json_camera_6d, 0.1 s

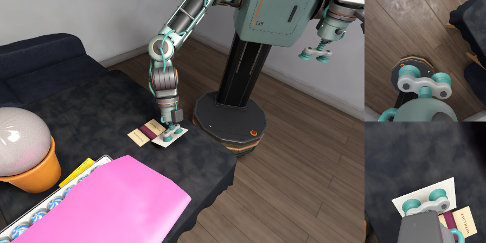R -32 50 647, 10 94 32, -72 29 -63, 0. L 357 -171 536, -9 68 73, -99 -16 3, 40. Camera 544, 9 -68 -73
{"right": {"position": [-0.032, 0.050, 0.647], "rotation": [0.690, 0.166, -0.704, -0.717, 0.293, -0.633], "gripper": 0.000}, "left": {"position": [0.357, -0.171, 0.536], "rotation": [-0.133, 0.716, -0.686, -0.987, -0.158, 0.025], "gripper": 0.040}}

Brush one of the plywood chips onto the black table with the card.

{"right": {"position": [-0.033, 0.052, 0.649], "rotation": [0.691, 0.166, -0.704, -0.716, 0.290, -0.635], "gripper": 0.000}, "left": {"position": [0.358, -0.171, 0.536], "rotation": [-0.133, 0.716, -0.686, -0.987, -0.159, 0.025], "gripper": 0.040}}
